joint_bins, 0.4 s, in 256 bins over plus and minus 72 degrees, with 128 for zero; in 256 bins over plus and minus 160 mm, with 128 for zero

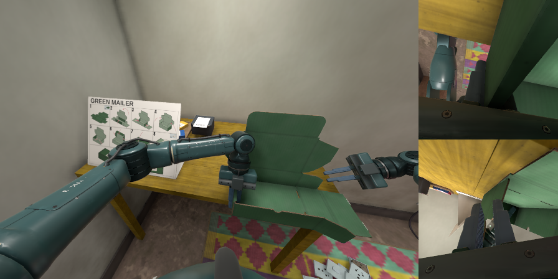R joints 42 55 -28 55 119 -98 53, 490 -390 842, 9 87 -49, -86 -19 -48, 14. L joints 75 3 -85 77 96 -100 70, 374 -46 804, -40 4 -92, -8 -100 -1, 9. Torso joints 298. Base. Camera 116 9 1243, 81 8 -58, 10 -100 0

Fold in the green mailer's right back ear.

131 124 130 122 121 128 72 32 128 128 128 128 128 128 128 0 129 128 128 128
